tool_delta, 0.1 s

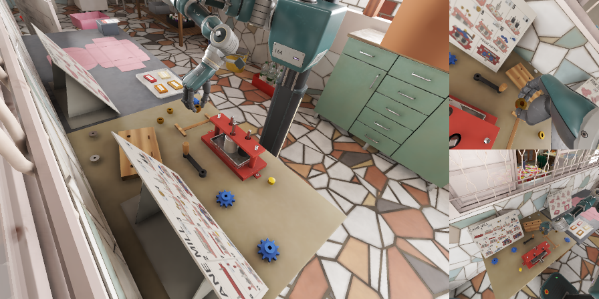R -49 423 620, -1 100 0, -79 -1 -62, 19, tips 15 27 124, 24 61 125, 6 61 126, -10 43 56, -22 42 51. Base. Camera 592, 8 71 70, 99 -11 0

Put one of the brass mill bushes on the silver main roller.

R549471477501500500485t501517495i498492497m499492496r500500500l500500500 B500500500
